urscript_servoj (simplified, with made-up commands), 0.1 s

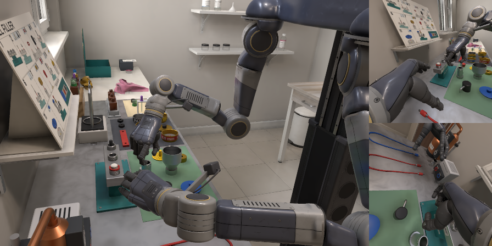R joints 23 12 -18 103 34 -91 -49, 441 -151 142, 0 0 -100, 61 79 0, 27, tips 16 17 106, 17 76 108, 6 44 74, -10 40 66, -22 39 60. L joints 59 38 -83 83 104 -53 -43, 471 46 175, -13 -66 -74, -67 61 -42, 96, tips 15 12 123, 21 -106 124, 4 -106 125, -13 -107 122, -28 -104 102. Torso joints 648. Base. Camera 582 624 619, -28 -87 -40, -96 29 5
right: servoj([0.4090, 0.2036, -0.3169, 1.8011, 0.5915, -1.5897, -0.8603])
right: rq_move(182)
right: set_thumb([0.016, 0.017, 0.106])
right: set_index([0.017, 0.076, 0.108])
right: set_middle([0.006, 0.044, 0.074])
right: set_ring([-0.010, 0.040, 0.066])
right: set_little([-0.022, 0.039, 0.060])
left: servoj([1.0378, 0.6550, -1.4556, 1.4426, 1.8127, -0.9185, -0.7557])
left: rq_move(0)
left: set_thumb([0.015, 0.012, 0.123])
left: set_index([0.021, -0.106, 0.124])
left: set_middle([0.004, -0.106, 0.125])
left: set_ring([-0.013, -0.107, 0.122])
left: set_little([-0.028, -0.104, 0.102])
set_torso([0.648])
set_base([0.000, 0.000, 0.0000])

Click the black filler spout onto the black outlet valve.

right: servoj([0.4546, 0.2242, -0.3487, 1.7655, 0.6662, -1.6579, -1.0052])
right: rq_move(181)
right: set_thumb([0.016, 0.017, 0.107])
right: set_little([-0.021, 0.039, 0.059])
left: servoj([1.0376, 0.6544, -1.4557, 1.4417, 1.8128, -0.9185, -0.7569])
set_base([0.000, 0.000, 0.0001])
